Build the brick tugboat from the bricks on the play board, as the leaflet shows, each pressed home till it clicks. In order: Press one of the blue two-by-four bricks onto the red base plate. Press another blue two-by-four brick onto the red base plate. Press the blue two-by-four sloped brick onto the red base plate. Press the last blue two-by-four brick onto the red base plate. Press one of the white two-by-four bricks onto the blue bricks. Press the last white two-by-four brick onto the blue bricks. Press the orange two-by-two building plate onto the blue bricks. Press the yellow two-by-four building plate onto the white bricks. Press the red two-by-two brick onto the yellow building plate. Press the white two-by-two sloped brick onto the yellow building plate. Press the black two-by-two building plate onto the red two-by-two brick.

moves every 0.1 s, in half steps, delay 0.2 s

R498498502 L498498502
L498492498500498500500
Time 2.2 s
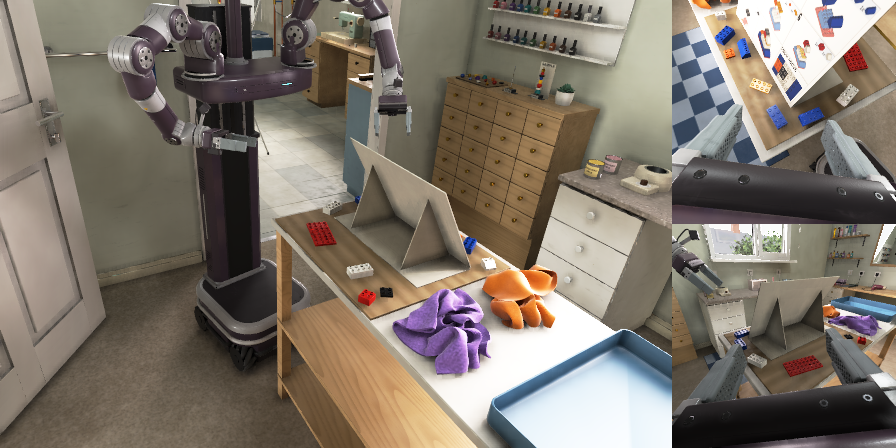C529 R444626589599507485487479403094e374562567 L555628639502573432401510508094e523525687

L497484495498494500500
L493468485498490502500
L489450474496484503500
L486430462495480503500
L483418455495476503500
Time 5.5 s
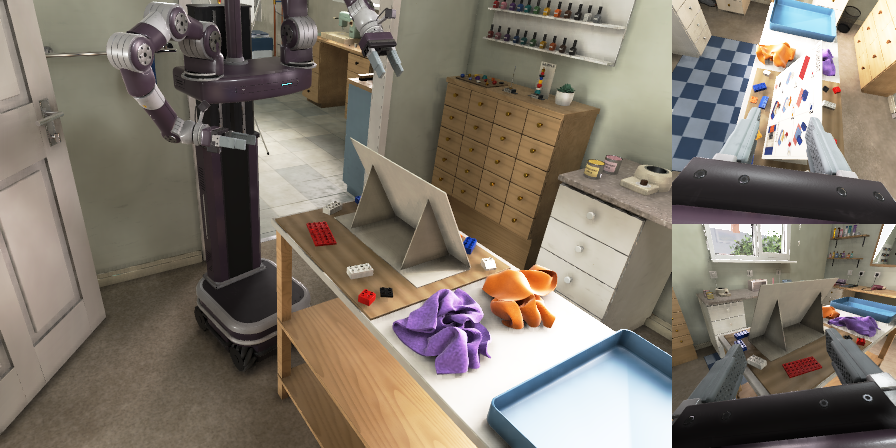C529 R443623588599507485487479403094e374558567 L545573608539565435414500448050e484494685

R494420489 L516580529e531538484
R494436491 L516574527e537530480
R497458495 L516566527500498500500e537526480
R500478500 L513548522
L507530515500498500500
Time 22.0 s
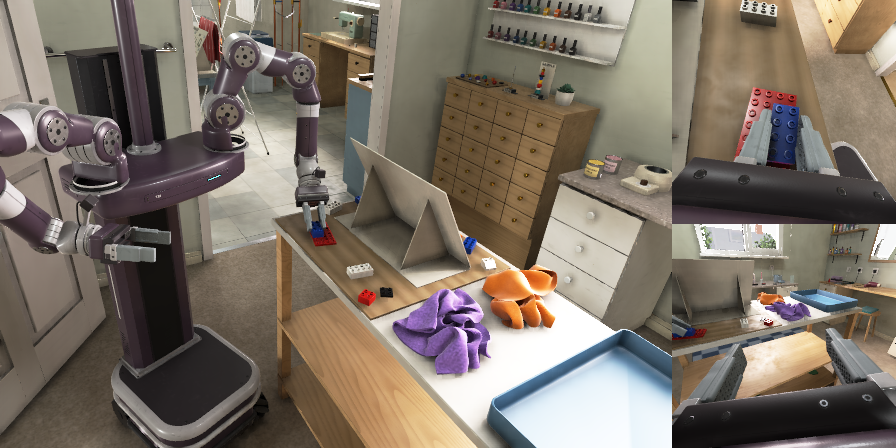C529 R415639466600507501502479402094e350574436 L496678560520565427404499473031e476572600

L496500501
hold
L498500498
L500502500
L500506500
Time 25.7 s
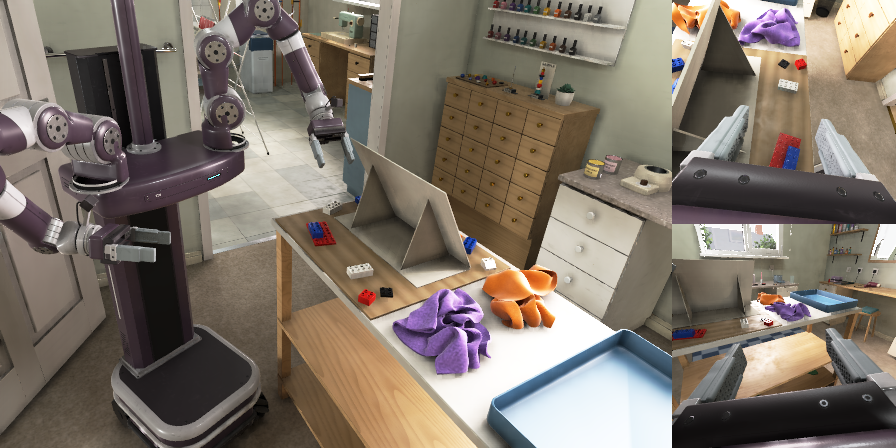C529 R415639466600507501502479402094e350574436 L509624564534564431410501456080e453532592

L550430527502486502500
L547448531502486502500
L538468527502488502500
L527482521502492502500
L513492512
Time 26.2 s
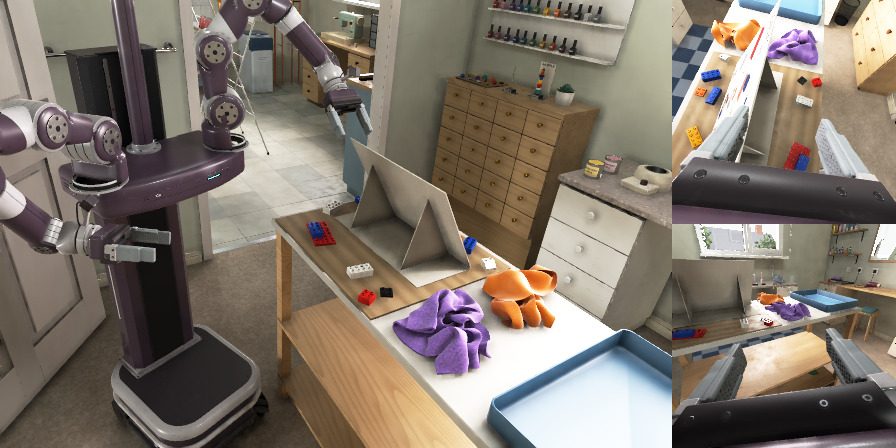C529 R415639466600507501502479402094e350574436 L521605570541566437416500446080e446525589

L503498505502498500500
Le507492503
L500498500500500500500
hold
hold
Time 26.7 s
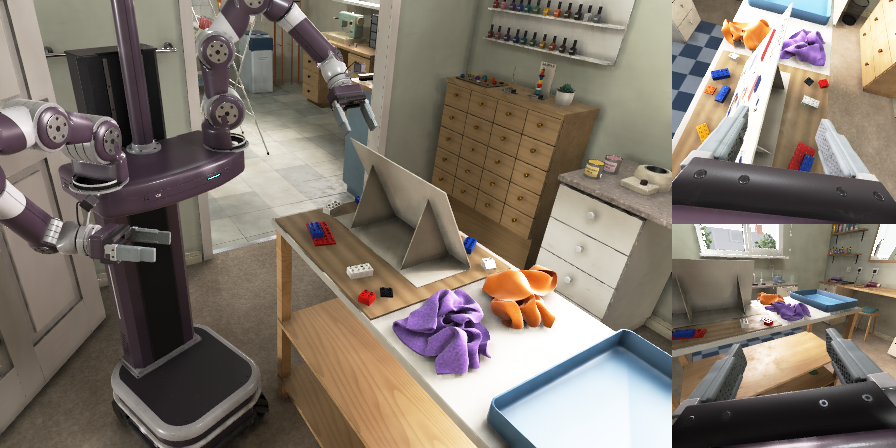C529 R415639466600507501502479402094e350574436 L523604572542567439417501444080e447525590

B501500500
L498500502 B506498500
B516495500
B528491500
B539487501
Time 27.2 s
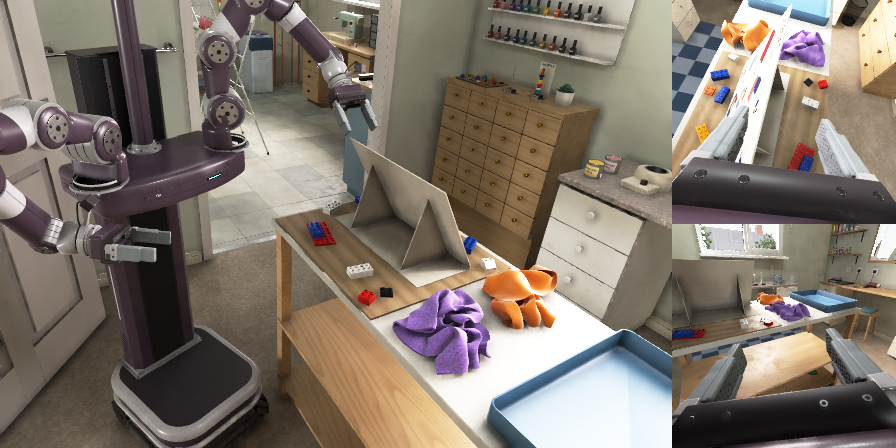C529 R416639465600507501502478402094e351574435 L524604571542567439417500444080e448524589

B548483501
B555481501
B561480500
B564479500
B563479501
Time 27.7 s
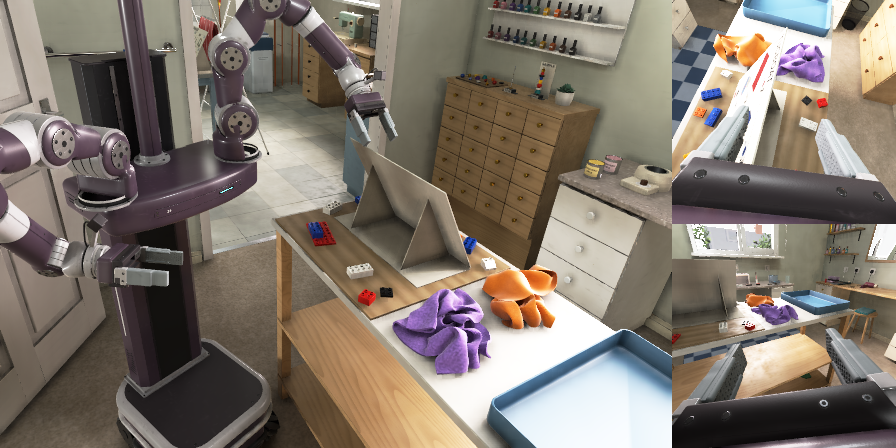C529 R429639444600507501502479402094e363574417 L537604550542567439417500444080e459525570

B561479501
B557481501
B551483500
B541486500
B531489500
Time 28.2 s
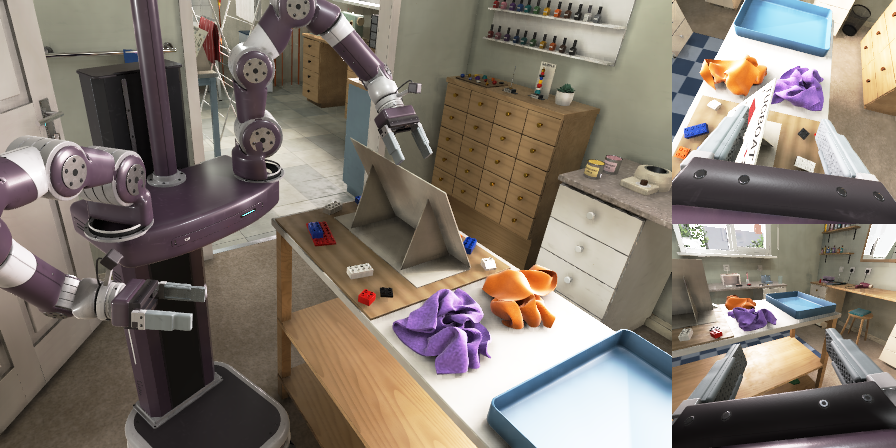C529 R448639415600507501503479402094e381574388 L555604521542567439418500443080e477524542

B520494501
hold
hold
hold
hold
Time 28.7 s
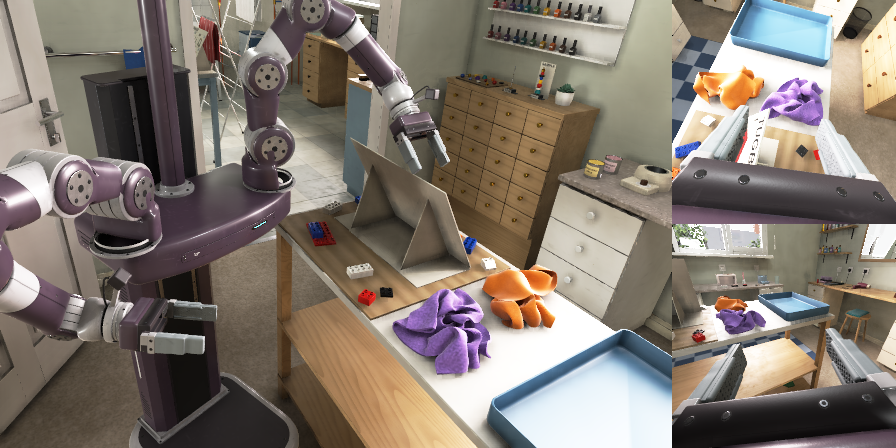C529 R454639405600507501503479402094e389574375 L561604511542567439418500443080e485524529

hold
hold
hold
hold
L501498504
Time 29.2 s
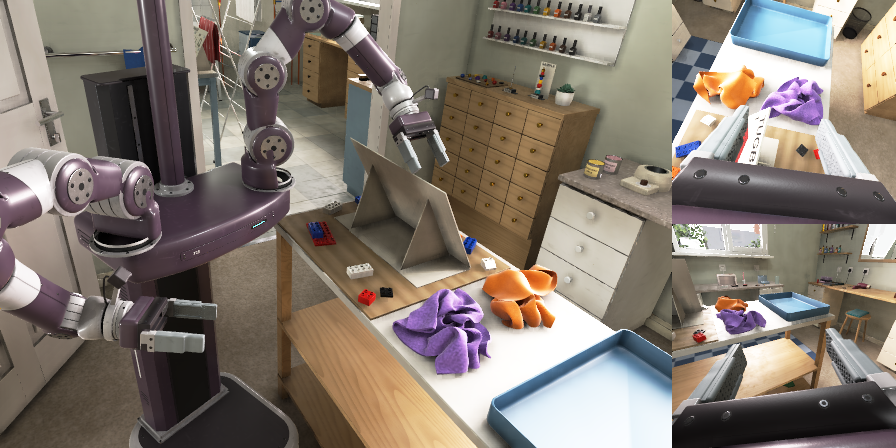C529 R454639405600507501503479402094e389574375 L561604511542567439418500443080e485524529

L508500509500498500500
L520504518498494498500
L537506533498490498500
L555512548497486496500
L567522558497482496500
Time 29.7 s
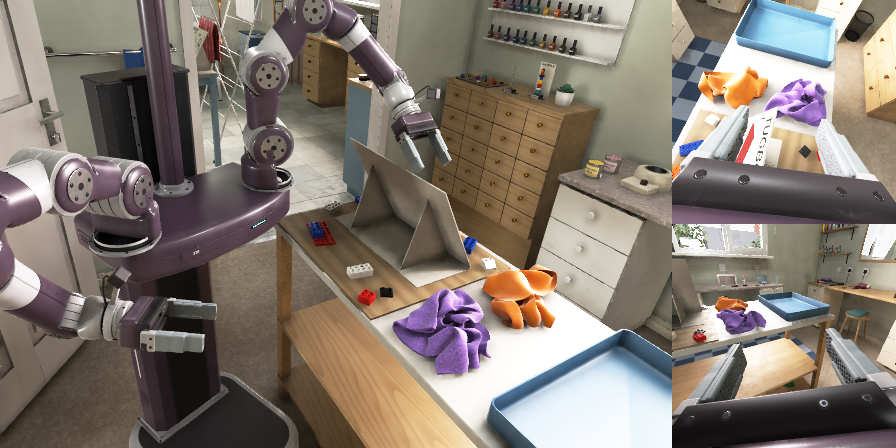C529 R454639405600507501503479402094e389574375 L564605514544566440419500441080e487525530

L574536563495480497500
L571552559500478498500
L566566556502478502500
L559578549507480505500
L556586546510480508500
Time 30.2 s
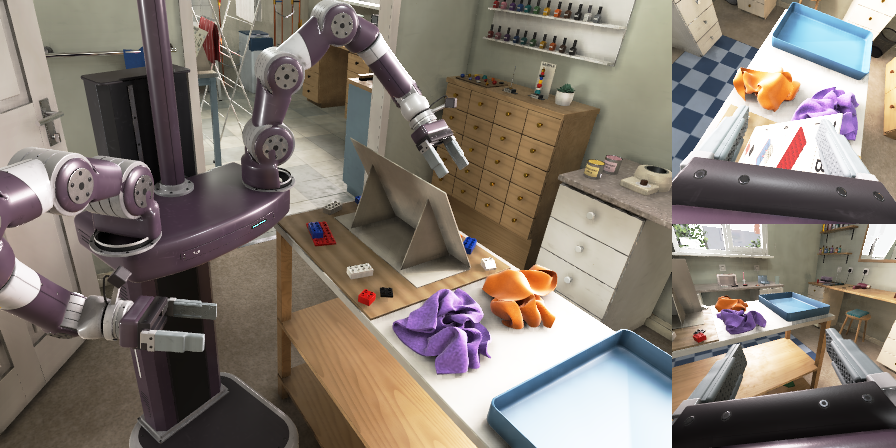C529 R454639405600507501503479402094e389574375 L582614529554565446430500429080e500532538

L552590545510482510500
L548592547513484514500
L544592548513486516500
L542592549513486516500
L538594547513488516500
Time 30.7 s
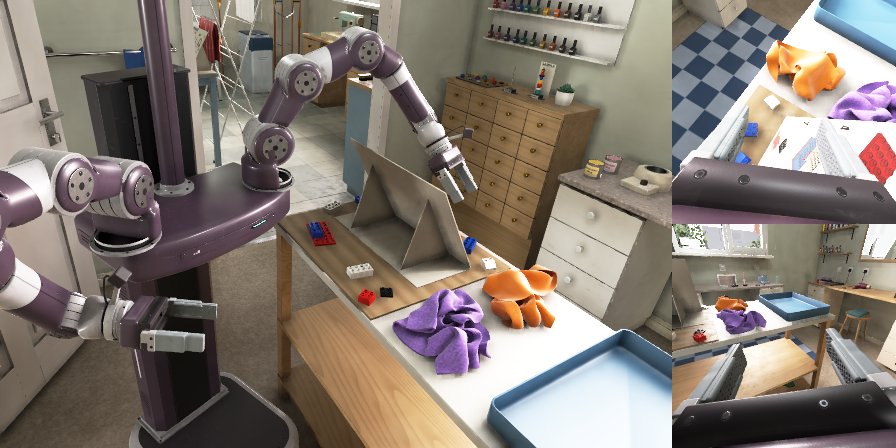C529 R454639405600507501503479402094e389574375 L596637541553574460441499419080e517546544

L534596546513488516500
L528588539511490512500
L522574530510492510500
L516554519507492507500
L510534508505494503500
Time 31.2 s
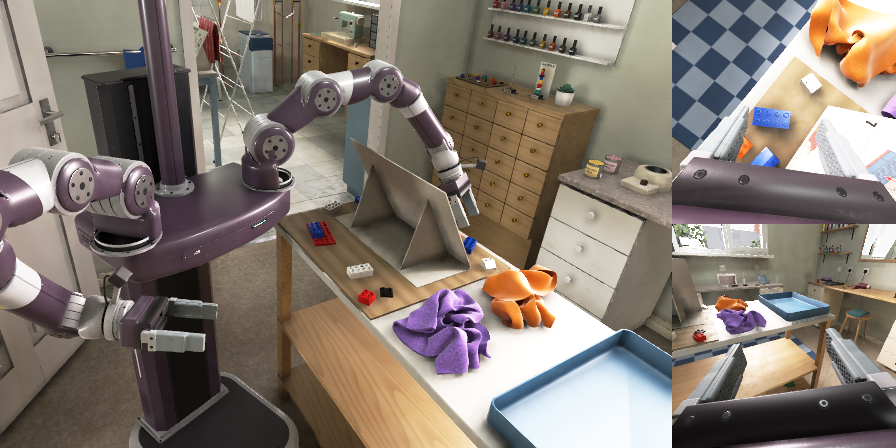C529 R454639405600507501503479402094e389574375 L605661552545585472448499414080e530565549

L503516504
hold
hold
hold
hold
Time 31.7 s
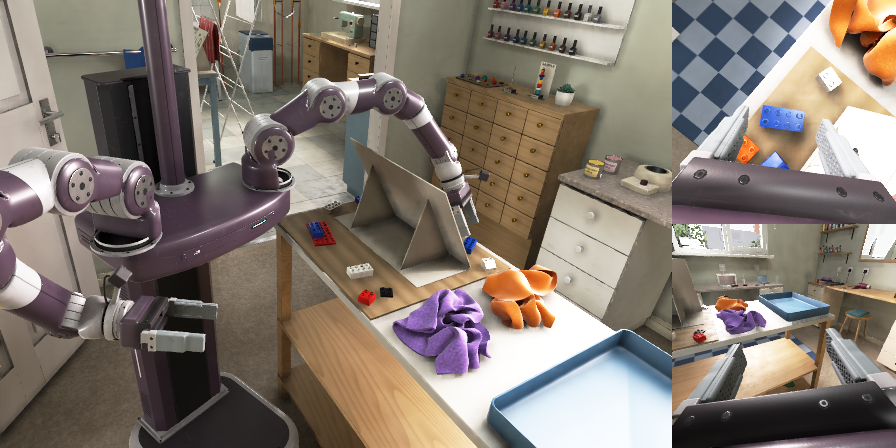C529 R454639405600507501503479402094e389574375 L607668554544586475451500413080e534573550

hold
L498496498
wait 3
L500508498
L501520496
L505534495500498502500
L509542494
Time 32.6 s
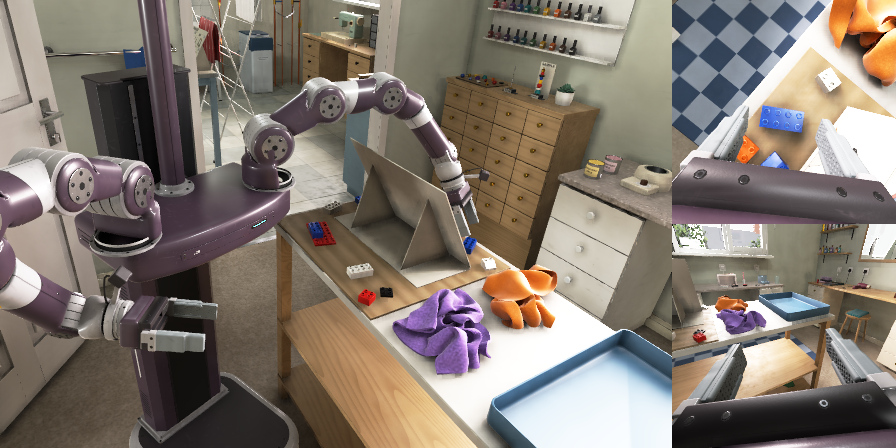C529 R454639405600507501503479402094e389574375 L607668554544586476451500413080e534573549

L507542495
L505532495
L504520497
L502512500
L500504500
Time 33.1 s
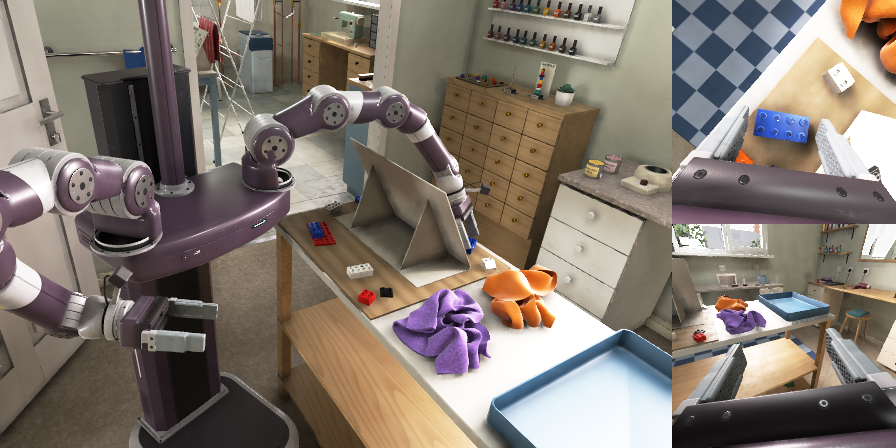C529 R455639405600507501503479402094e389574375 L610678553543587476452499412080e537582549

hold
hold
L498496500500500500460
L498498500500500500460
L498498500500500500460
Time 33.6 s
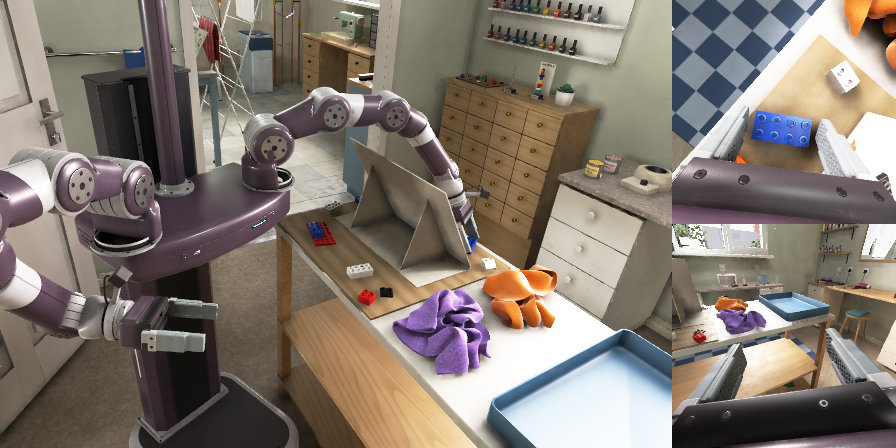C529 R454639405600507501503479402094e389574375 L610680552543587476452500412080e537584549

L498500500500500500490
L498498500500500498490
L498498500500500498490
L498498500500500500500
hold
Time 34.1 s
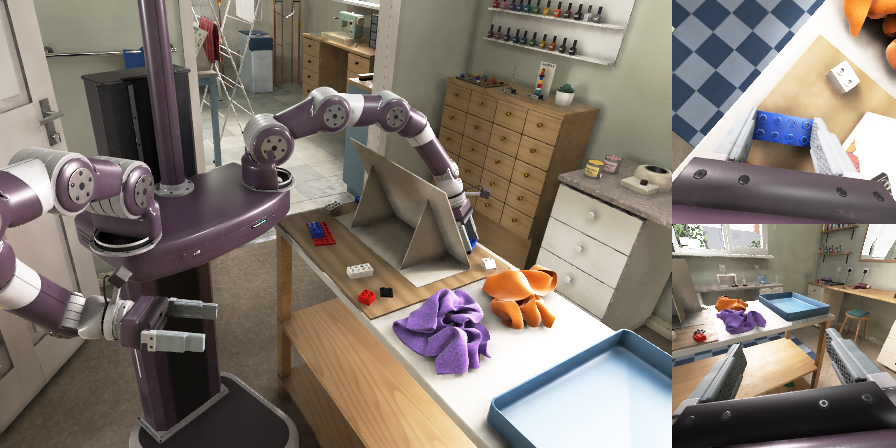C529 R454639405600507501503479402094e389574375 L610680552544587476452500412063e537584549

hold
hold
hold
L498490500
L498478500
L496458501500498500500
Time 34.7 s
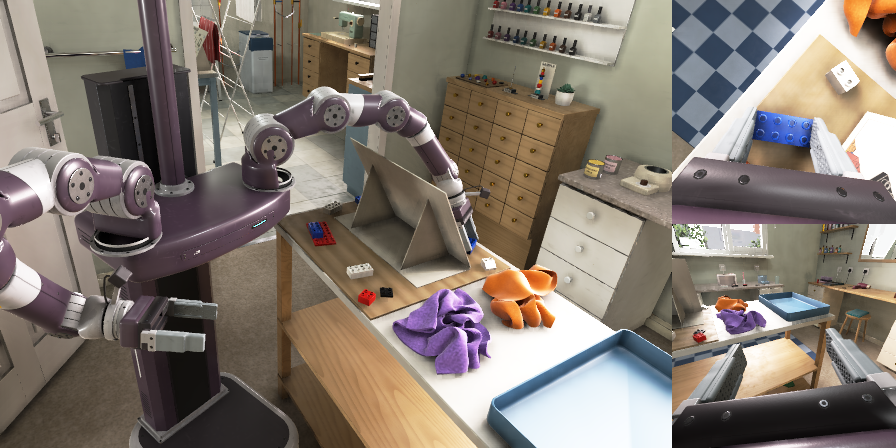C529 R454639405600507501503479402094e389574375 L610680552543587476452500412063e537584549

L491438504500496498500
L481420506497494496500
L471408510497492496500
L462398514497488495500
L455396517497488495500
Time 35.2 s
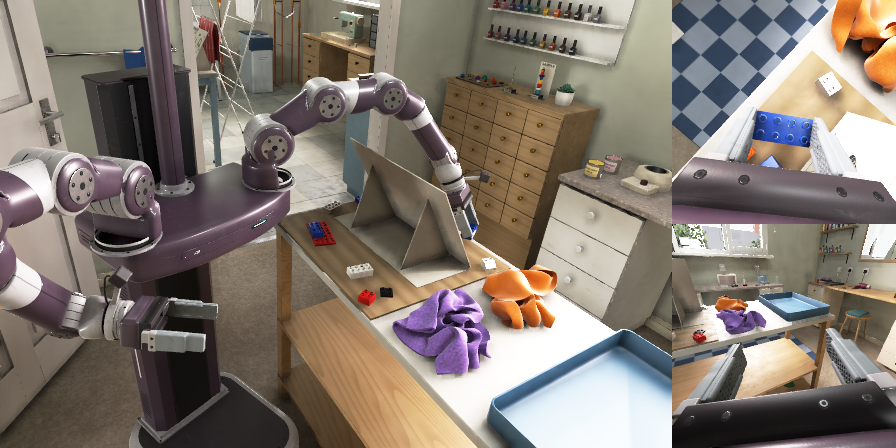C529 R455639405600507501503479402094e389574375 L608666553546586477455500411063e534573548

L451400518495488495500
L449400518496486493500
L445402519496486493500
L443402520496488493500
L440402518497488495500
